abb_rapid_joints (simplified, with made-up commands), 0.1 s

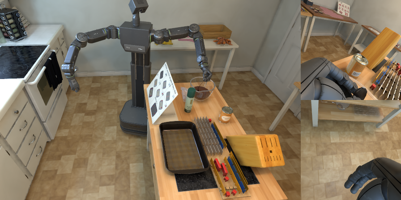R joints 95 42 -127 55 -60 62 124, 570 -394 951, -27 -44 -85, 43 74 -52, 30, tips 13 18 105, 20 60 105, 5 61 105, -8 34 55, -18 33 50. L joints 58 115 -90 100 123 7 58, 399 639 1091, 85 -32 -42, -29 -95 14, 0, tips 13 -33 104, 19 -42 105, 5 -41 104, -9 -36 47, -18 -36 43. Torso joints 801. Base. Camera 1678 447 1894, -75 -14 -64, -20 98 3
T_ROB_R: MoveAbsJ [94.8,41.7,-127.3,54.5,-59.9,62.3,124.2], v10, fine, tool0;
T_ROB_R: g_MoveTo 29.7;
T_ROB_R: Set_thumb [12.7,18.2,104.8];
T_ROB_R: Set_index [19.6,60.3,105.1];
T_ROB_R: Set_middle [5.1,60.6,104.9];
T_ROB_R: Set_ring [-8.1,33.5,55.3];
T_ROB_R: Set_little [-17.8,32.8,49.8];
T_ROB_L: MoveAbsJ [58.4,114.9,-90.5,100.3,122.7,6.9,58.4], v10, fine, tool0;
T_ROB_L: g_MoveTo 0.0;
T_ROB_L: Set_thumb [13.2,-32.8,103.5];
T_ROB_L: Set_index [19.3,-41.9,104.8];
T_ROB_L: Set_middle [4.8,-41.2,104.4];
T_ROB_L: Set_ring [-8.7,-35.9,46.8];
T_ROB_L: Set_little [-18.5,-35.5,43.0];
Set_torso [801.3];
Set_base [0.0,0.0,0.0];

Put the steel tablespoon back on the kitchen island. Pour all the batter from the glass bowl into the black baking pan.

T_ROB_R: MoveAbsJ [94.6,41.4,-127.3,54.0,-59.8,62.5,124.1], v20, fine, tool0;
T_ROB_R: g_MoveTo 30.1;
T_ROB_R: Set_thumb [12.8,18.1,104.9];
T_ROB_R: Set_middle [5.2,60.1,105.8];
T_ROB_R: Set_ring [-8.1,33.4,55.1];
T_ROB_R: Set_little [-17.6,32.8,49.9];
T_ROB_L: MoveAbsJ [47.2,118.2,-85.8,109.3,130.3,15.2,54.1], v500, fine, tool0;
T_ROB_L: Set_thumb [15.3,-66.2,83.3];
T_ROB_L: Set_index [12.7,-17.8,88.9];
T_ROB_L: Set_middle [4.0,-30.6,97.0];
T_ROB_L: Set_ring [-8.8,-36.0,46.5];
T_ROB_L: Set_little [-18.1,-35.6,43.1];
